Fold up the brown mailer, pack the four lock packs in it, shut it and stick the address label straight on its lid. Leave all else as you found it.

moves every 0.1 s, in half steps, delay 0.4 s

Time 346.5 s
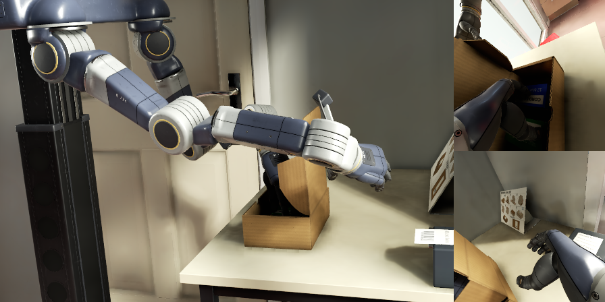C512 R558578539485557581598500518062t515508625i520586626m504586626r488586622l472588610e477547532 L526612588507600501473501596073t515497624i521409625m504409625r487409621l473409608e475583674

Rt499464488i500533487m500530491r500529492l499515493
Rt500465483i500530486m500537485r500533489l498529482 Li501504501
Rt500477485i500521488m500525488r500530486l498529478
Rt501490492m500515491r500517491l498522482
Rt501497496m500506496r500510493
Rl499505495
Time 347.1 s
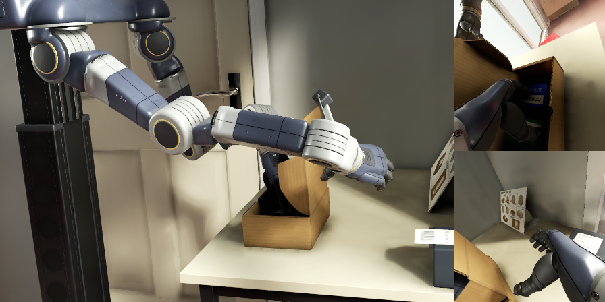C512 R558578539485557581598500518096t514487622i521609619m504602622r488599620l472595607e477547532 L526612588507600501473501596073t515497624i521409625m504409625r487409621l473409608e475583674

R501500506t500505504i500492506m500493506r500493506l502495505 L493506505i500504500
R507498521t500512509i500487510m500488510r500488510l502495505 L482466509
R509496534t500512509l501495506 L471428516498502500500t501496501e509496509
R508492538i500498501m500499500r500496503l500498502 L463416533494506501500t500504500i500498500e494498513
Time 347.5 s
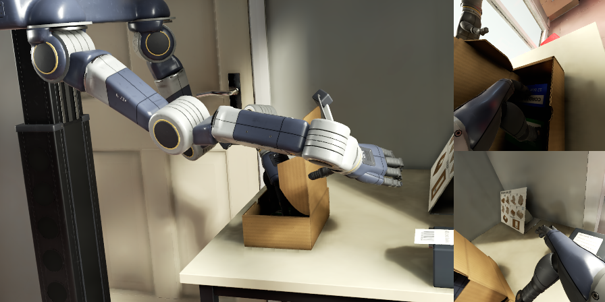C512 R558578539485557581598500518096t515464608i521629608m504629609r487628607l470622587e477547532 L526612588507600501472501596072t515497624i521409626m504409625r487409621l473409608e475583674

R506492537t500495497i500499501m500499501r500498501l500499501 L454432550489510504500t499506500i500497500
R509494536t500497498i500499501m500499501 L451452567483516505500
R508498538t500498499l500499501 L457472582477522507500i500498500
R511496536t500503501 L478492588471526506500
